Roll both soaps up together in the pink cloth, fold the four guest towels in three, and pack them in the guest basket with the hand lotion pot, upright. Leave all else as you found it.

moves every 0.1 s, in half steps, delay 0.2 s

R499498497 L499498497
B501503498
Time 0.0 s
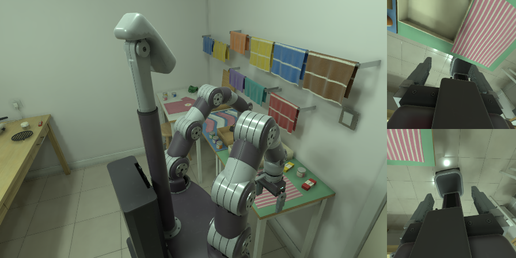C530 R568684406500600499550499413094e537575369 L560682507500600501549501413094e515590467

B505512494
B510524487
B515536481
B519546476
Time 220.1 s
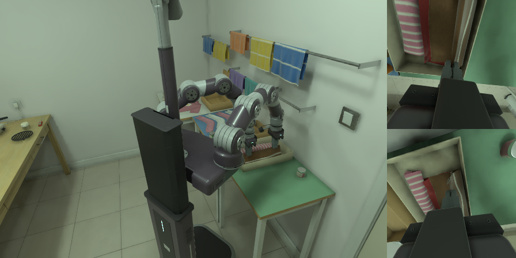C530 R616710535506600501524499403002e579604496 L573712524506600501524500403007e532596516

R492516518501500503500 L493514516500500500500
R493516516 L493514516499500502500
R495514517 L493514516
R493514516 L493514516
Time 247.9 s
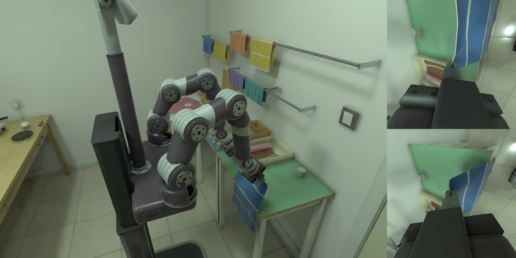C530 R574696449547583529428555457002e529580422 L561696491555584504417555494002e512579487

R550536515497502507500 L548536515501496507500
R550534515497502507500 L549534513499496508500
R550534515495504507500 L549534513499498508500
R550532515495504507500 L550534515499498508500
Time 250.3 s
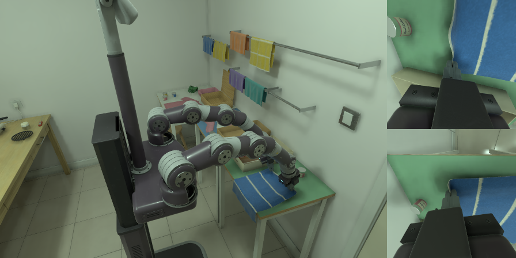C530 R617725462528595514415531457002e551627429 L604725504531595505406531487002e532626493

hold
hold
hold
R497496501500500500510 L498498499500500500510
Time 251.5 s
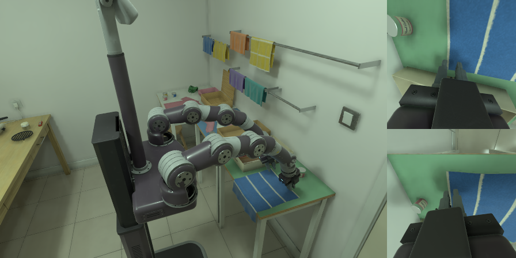C530 R617724463527595514415531457011e551627429 L604724504530595505406531486023e532626494

R500476500498500504508 L502476501498500504507
R500472500498500504500 L502472501498500504500
R496472498498500505500 L496474500499500506500
R479478493495500511500 L478478495499500513500
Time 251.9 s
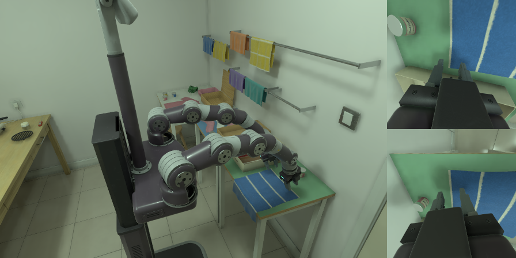C530 R618721463526596513415529456039e551626429 L605721504529596504405529486040e532625494

R462484488490498518500 L461482489498502519500
R446490483489500519500 L445488487497500523500
R437496479491504520503 L437494485497496523503
R439504480492512518500 L437504483496490520500
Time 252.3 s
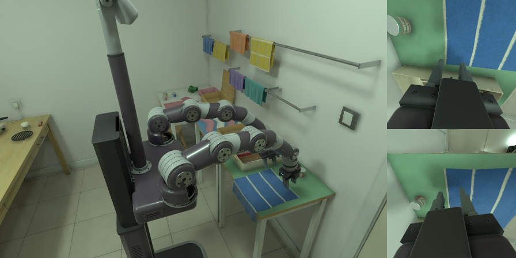C530 R611717461515599508412517455039e551620430 L598717503517599503402517486040e532619493

R445512480493518516500 L444512484497484516500
R454522484494518513500 L453520488496484514500
R462524488495516511500 L461524489497486512500
R470522489496512509500 L469522491498488510500
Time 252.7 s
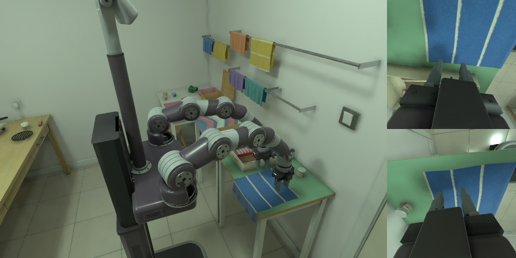C530 R601718457506600503407506463042e550617430 L588719500506600501403506478043e532616493

R479516493498508505500 L479516493499492506500
R486508496498506504500 L487508494
hold
hold
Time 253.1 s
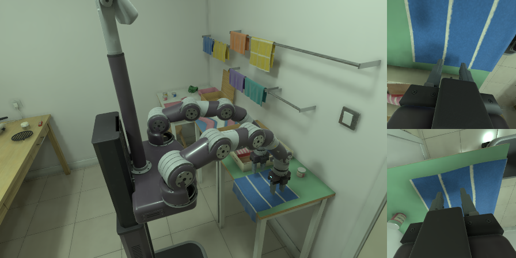C530 R596723456500600500405500470042e550618431 L583723499500600500404500471043e532618492

hold
R497504497 L499504497
R497514492 L500510496
R498522490501498498500 L499516493
R498524490 L499520493
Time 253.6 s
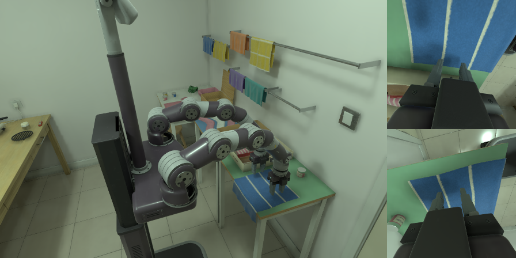C530 R595724455500600500404499471042e550619431 L583724498500600500404500471043e532618492

R497522492 L498520495
R496520494 L497518497
R497516497 L499514497
R498514499 L498512499
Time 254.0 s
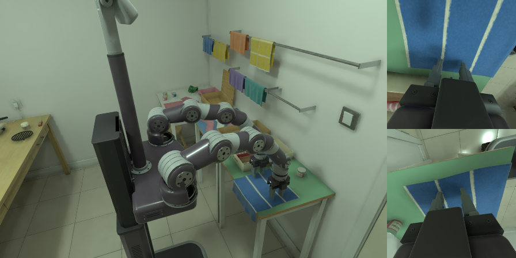C530 R595729454500600500405500470042e550623430 L583728497500600500404500471043e532623491

R498510499 L498508499
R498506499 L498508499
R498502499 L498504499
R498504499500500500497 L498502499500500500497
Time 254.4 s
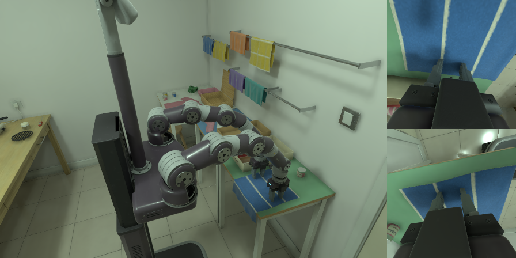C530 R595732453500600500405500470042e550626430 L583731497500600500404500471043e532626491

R498504499500500500496
hold
R498504499501500498503
hold
